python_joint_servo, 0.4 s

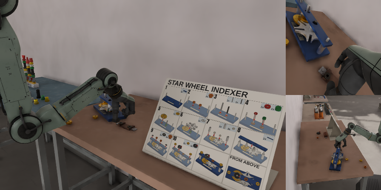R joints -6 -2 120 14 -84 -21, 520 112 33, 0 0 -100, 87 50 0, 28, tips 22 23 129, 22 89 131, 8 52 89, -13 49 80. Torso joints 677. Base. Camera 107 -821 442, 47 84 -27, 87 -49 -1
arm.servo_j([-0.098, -0.028, 2.094, 0.252, -1.467, -0.374])
arm.gripper.move(0.028)
arm.move_thumb(0.022, 0.023, 0.129)
arm.move_index(0.022, 0.089, 0.131)
arm.move_middle(0.008, 0.052, 0.089)
arm.move_ring(-0.013, 0.049, 0.080)
torso.move(0.677)
base.move(0.000, 0.000, 0.000)

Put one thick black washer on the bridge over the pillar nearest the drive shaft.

arm.servo_j([-0.114, -0.046, 2.068, 0.243, -1.421, -0.369])
arm.gripper.move(0.019)
arm.move_thumb(0.022, 0.029, 0.129)
arm.move_index(0.022, 0.083, 0.131)
arm.move_ring(-0.013, 0.049, 0.079)
